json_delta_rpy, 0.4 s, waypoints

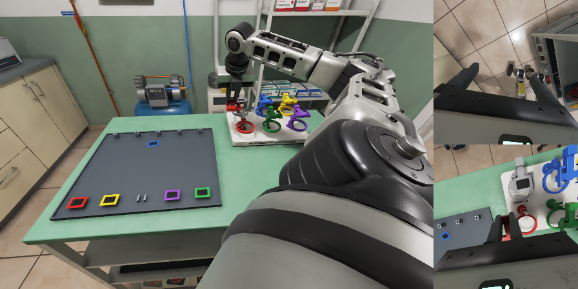R 377 -574 1010, 20 -23 -95, -77 -64 0, 15. L 420 358 1068, 0 0 -100, 0 -100 0, 110. Base. Head -55 40. Camera 89 -70 1284, 44 -63 -64, -82 -57 0

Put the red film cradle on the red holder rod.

{"right": {"position": {"x": -12.7, "y": -8.9, "z": -1.6}, "rotation": {"roll": 0.0, "pitch": 0.0, "yaw": -0.5}, "grip": 0.00}, "left": {"position": {"x": -0.3, "y": 0.1, "z": 0.1}}}
